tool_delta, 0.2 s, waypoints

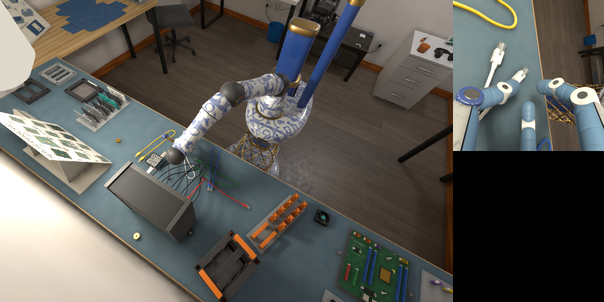R -146 897 605, 3 66 75, 87 -39 31, 25, tips 0 -21 147, 17 10 146, -18 10 147. Base. Camera 953, 6 85 52, 100 -7 0

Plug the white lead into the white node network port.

R499499502500500500501t500500500i500500500m501500500 B500500500
